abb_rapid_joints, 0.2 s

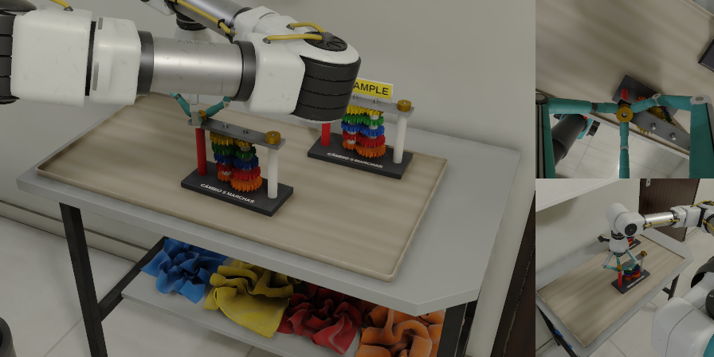R joints 77 47 -77 127 80 -97 166, 492 -143 123, -1 0 -100, 3 -100 0, 22, tips 0 -18 167, 15 8 167, -16 8 167. Torso joints 290. Base. Camera -379 -822 739, 71 43 -55, 52 -85 0
MoveAbsJ [77.2,47.2,-76.9,126.8,80.3,-97.4,165.6], vmax, fine, tool0;
g_MoveTo 22.0;
Set_thumb [0.0,-17.7,166.6];
Set_index [14.8,8.3,166.6];
Set_middle [-15.5,8.1,167.1];
Set_torso [289.7];
Set_base [0.0,0.0,0.0];

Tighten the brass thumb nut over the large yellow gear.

MoveAbsJ [77.3,47.4,-77.0,127.0,80.4,-97.0,159.4], vmax, fine, tool0;
g_MoveTo 21.5;
Set_thumb [0.0,-18.6,166.6];
Set_base [0.0,0.1,0.0];
